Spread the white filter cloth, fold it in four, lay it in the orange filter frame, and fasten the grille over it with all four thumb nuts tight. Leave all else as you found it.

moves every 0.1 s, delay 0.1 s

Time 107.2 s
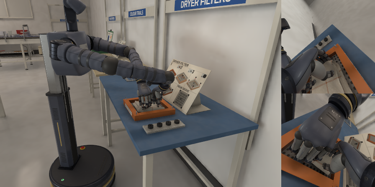C521 R526616517500600500467500594030t515524624i521569625m504569625r488569622l472572609e464548479 L503616509500600500467500594037t515479624i521428625m504427625r488427621l473425609e481551609

Lm500501500
hold
R500497500 L500497500
R500492500 L500492500
R500484500 L500484500
R500476500 L499476501
R500471498500501500500e499482492 L498472505
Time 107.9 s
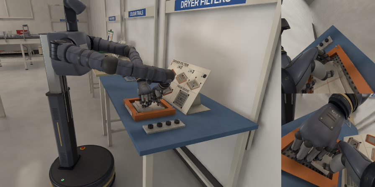C521 R526613517500600500467500594030t515524624i521569625m504569625r488569622l472572609e464546478 L504612509500600500467500594036t515479624i521428625m504428625r488427621l473425609e481549609

R502470495500502500500 L495472513500498500500
R503475491500504501500 L492477523500496500500
R505481487500507501500 L488484534500495500500e504485536
R506487483500508500500 L486491542500493500500e502487542
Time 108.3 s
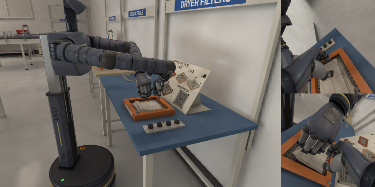C521 R527600514500600500470500596030t515524624i521569625m504569625r488569622l472572609e463540475 L501601515500600500464500593036t515479624i521428625m504428625r488427621l473425609e483542617

R505493481500509500500 L485497548501492501500e499492545
R501495481500509500500 L485500551501491501500
R497496483500509500500 L488500552500490500500
R493496485500509500500 L492500552500490500500
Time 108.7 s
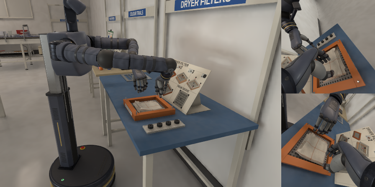C521 R528596506500600500483500599030t515524624i521569625m504569625r488569622l472572609e460538470 L495599535500600500453500588036t515479624i521428625m504428625r488427621l473425609e483539637

R488496487500509500500e482492474 L495501553501489501500e485498548
R485496488500510500500 L497501554501488501500e482497546
R484497489500510500500 L498501554501488500500e478499547
R484496489500509500500 L497501554501488501500e475498544
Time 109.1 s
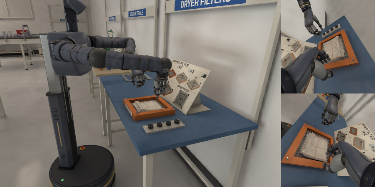C521 R524595500500600500498500600030t515524624i521569625m504569625r488569622l472572609e453535459 L493598559500600499439501579036t515479624i521428625m504428625r488427621l473425609e477538659

R484496489500509500500 L498500553500488501500
R484497489500509500500 L498500553500488500500
R484496488500509500500 L498500553501488500500
R484496488500510500500 L497501553501488501500
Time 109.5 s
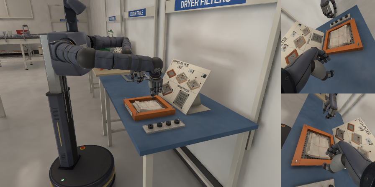C521 R517593495500600500512500599030t515524624i521569625m504569625r488569622l472572609e443533450 L493598583500600499425501566036t515479624i521428625m504428625r488427621l473425609e464538679

R484496489500510500500 L498500553501488501500
R484496489501509500500 L498500554500488500500e454494532
R484496488500509500500 L498500554500488500500
R484497489500509500500 L498500553501488500500
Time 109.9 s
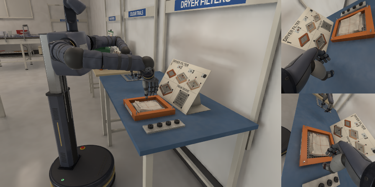C521 R510591490500600500527500596030t515524624i521569625m504569625r488569622l472572609e432532442 L492599607500600500414500551036t515479624i521428625m504428625r488427621l473425609e445537695

R484497490500509500500 L498502553501488500500
R484496491500509500500 L498503553500488500500
R483496492500508500500 L498504553500488500500
R483497494500508500500e479496492 L498505553500488500500
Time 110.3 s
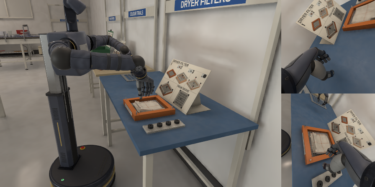C521 R502590486500600500540500591030t515524624i521569625m504569625r488569622l472572609e422531437 L491599630500600500406500534036t515479624i521428625m504428625r488427621l473425609e423536705

R483497494500508500500 L498506553501488500500
R483496494500508500500 L498506553501488501500
R482496494500509501500 L498506553500488500500
R482496494500509501500 L498506553500488500500e471499501
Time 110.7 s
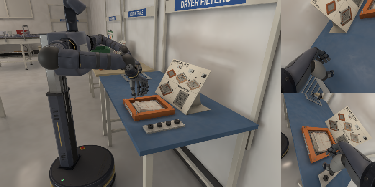C521 R495588483500600500551500586030t515524624i521569625m504569625r488569622l472572609e412530433 L490602654500600500401500516036t515479624i521428625m504428625r488427621l473425609e405534707

R482496494500508500500 L498506553500488500500e477501500
R483497494500508500500 L498506553500488500500e480500498
R483497494500508500500 L498506553501488500500e484499499
R483497494500508500500 L498506553501488500500e488499498
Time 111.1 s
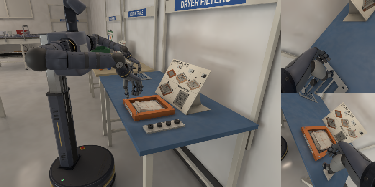C521 R488587481500600500561500579030t515524624i521569625m504569625r488569622l472572609e401531431 L490604675500600499400500500036t515479624i521428625m504428625r488427621l473425609e394534707

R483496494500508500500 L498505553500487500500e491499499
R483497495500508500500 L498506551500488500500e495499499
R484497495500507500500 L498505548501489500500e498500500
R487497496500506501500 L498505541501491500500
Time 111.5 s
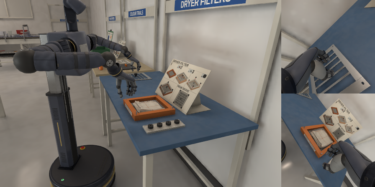C521 R479585478500600500572500569030t515524624i521569625m504569625r488569622l472572609e390533430 L489607701500600499402500479036t515479624i521428625m504428625r488427621l473425609e390533706

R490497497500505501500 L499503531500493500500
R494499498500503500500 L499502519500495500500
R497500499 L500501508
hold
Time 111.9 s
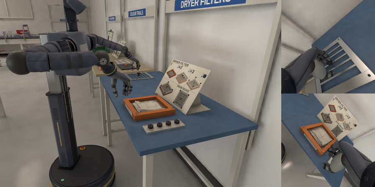C521 R474584477500600500577500564030t515524624i521569625m504569625r488569622l472572609e384535430 L489609715500600499405499468036t515479624i521428625m504428625r488427621l473425609e390533706

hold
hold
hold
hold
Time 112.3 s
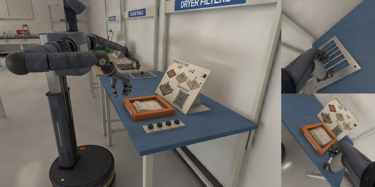C521 R474584477500600500577500564030t515524624i521569625m504569625r488569622l472572609e383535430 L489609716500600500405500468036t515479624i521428625m504428625r488427621l473425609e390533707

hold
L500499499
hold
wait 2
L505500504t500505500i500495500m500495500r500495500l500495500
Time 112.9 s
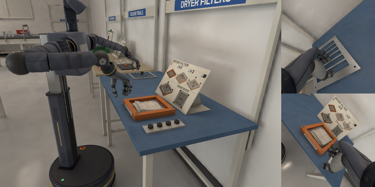C521 R474584477500600500577500564030t515524624i521569625m504569625r488569622l472572609e384535430 L489609716500600500405500468036t515479624i521428625m504428625r488427621l473425609e390533706

L510501509
L516501514
L520501518m500498500r500499500
L522501521
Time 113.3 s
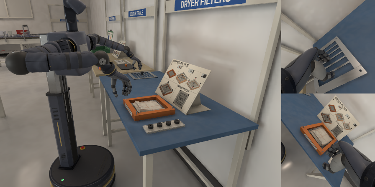C521 R474584477500600500577500564030t515524624i521569625m504569625r488569622l472572609e384535430 L494609720500600500405500468045t515484624i521423625m504423625r488422621l473420609e394534707

L522502522
L520505519
L517508516
L511512511
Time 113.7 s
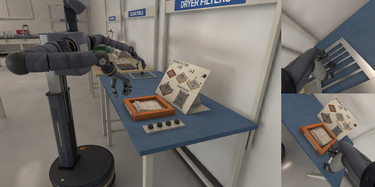C521 R474584477500600500577500564030t515524624i521569625m504569625r488569622l472572609e384535430 L502610728500600499405500468046t515484624i521423625m504423625r488422621l473420609e406535707

L506516507501501500500
L503517503
L500517501
L499513500
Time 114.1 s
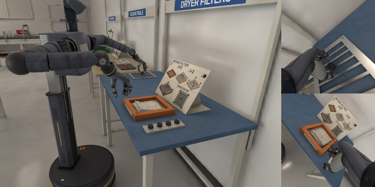C521 R474584477500600500577500564030t515524624i521569625m504569625r488569622l472572609e384535430 L506618732500600500405500469046t515484624i521423625m504423625r488422621l473420609e413536707

L500509500
hold
hold
hold
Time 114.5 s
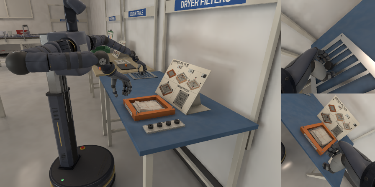C521 R474584477500600500577500564030t515524624i521569625m504569625r488569622l472572609e384535430 L506621732500600500405500468046t515484624i521423625m504423625r488422621l473420609e414536706

L500500501t500491500i500508500m500508500r500508500l500507500
L499500502t500487500i500512500m500512500r500512500l500511500
Lt500488500i500512500m500512500r500512500l500511500
Lt500493500i500508500l500508500
Lt501490497i499505498m500500499l500504500
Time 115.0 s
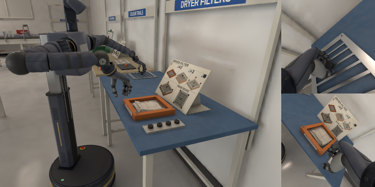C521 R474584477500600500577500564030t515524624i521569625m504569625r488569622l472572609e384535430 L506621732500600500405500468027t515475625i521432626m504433625r488433621l472430609e414536706

Lt502473490i499513495m500504497
Lt505460480i499521491m501508495
Li499522492m501509496
Lt504462482i499526491m501513496r500503500l500503500
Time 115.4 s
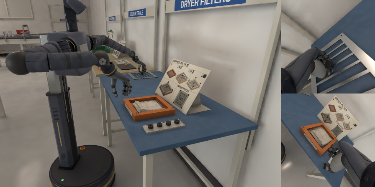C521 R474584477500600500577500564030t515524624i521569625m504569625r488569622l472572609e384535430 L506621732500600500405500468023t515471624i521432625m504433624r488436621l472434610e414536706

hold
hold
hold
hold
L500496500
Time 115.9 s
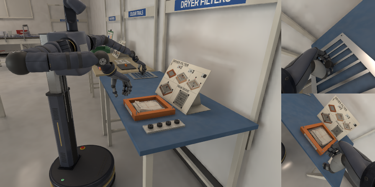C521 R474584477500600500577500564030t515524624i521569625m504569625r488569622l472572609e384535430 L506621732500600500405500468022t516470624i524433625m504433625r488438621l472437609e414536706

L500492500
L500488499
L499486497
L498485495t506463482m501515494
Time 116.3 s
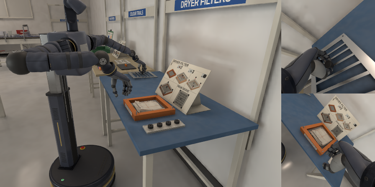C521 R474584477500600500577500564030t515524624i521569625m504569625r488569622l472572609e384535430 L506619732500600500405500469022t514470623i524433626m504432626r488438621l472437609e413536706

L498482492
L497481488t508464483i496523491
L495482485
L494482481
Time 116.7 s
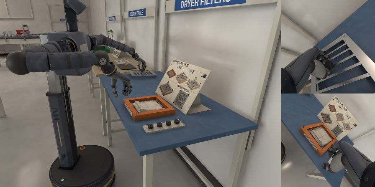C521 R474584477500600500577500564030t515524624i521569625m504569625r488569622l472572609e384535430 L505614730500600500405500468022t514470623i524434625m504432626r488438621l472437609e409535707

L493480477t507465484m500514494
L492480473e482500501
L491481470e483501501
L490482466e484500500
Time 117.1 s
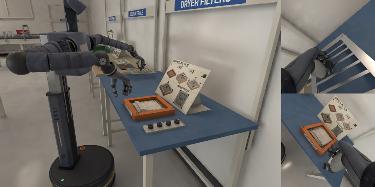C521 R474584477500600500577500564030t515524624i521569625m504569625r488569622l472572609e384535430 L502606721500600500405500468022t515470624i523433626m504433625r488438621l472437609e402534707

L489483463500499500500e486499500
L488484461e488500500
L488484460e490500500
L488485460e493500500
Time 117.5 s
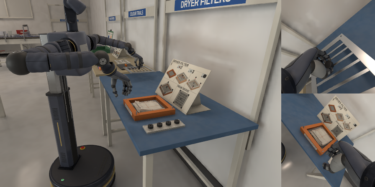C521 R474584477500600500577500564030t515524624i521569625m504569625r488569622l472572609e384535430 L497599704500600501405500467022t516470624i523433626m503434625r488438621l472437609e395534707

L489485460e496501500
L490485459e500501499
L491486459e504501500
L492487458e510501501
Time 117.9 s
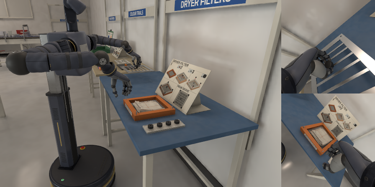C521 R474584477500600500577500564030t515524624i521569625m504569625r488569622l472572609e384535430 L492592686500600501405500467022t516470624i523433626m503434625r488438621l472437609e393534707

L493487457
L495487456
L496489456
L498491455
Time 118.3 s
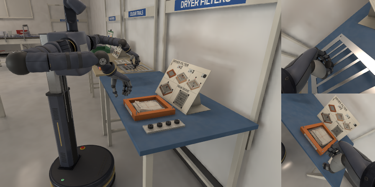C521 R474584477500600500577500564030t515524624i521569625m504569625r488569622l472572609e384535430 L489587667500600501405500467022t516470624i523433626m503434625r488438621l472437609e400535707

L500492454
L501494454
L503496454
L504498453e558499484
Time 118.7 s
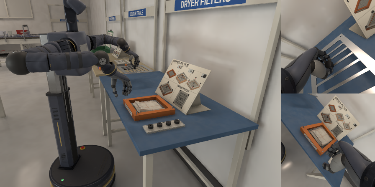C521 R474584477500600500577500564030t515524624i521569625m504569625r488569622l472572609e384535430 L488585649500600501405500467022t516470624i523433626m503434625r488438621l472437609e418534706

L505500453e559498478
L506501453i497525490e558498473
L507503454e555500468
L507504454e551501464
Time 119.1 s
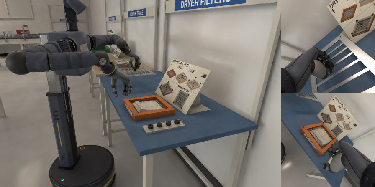C521 R474584477500600500577500564030t515524624i521569625m504569625r488569622l472572609e384534430 L490585626500600500405500467022t516470624i523433625m503434625r488438621l472437609e444534696

L507505454499500500500e546502460
L507507454e542503456
L508508454
L508508454
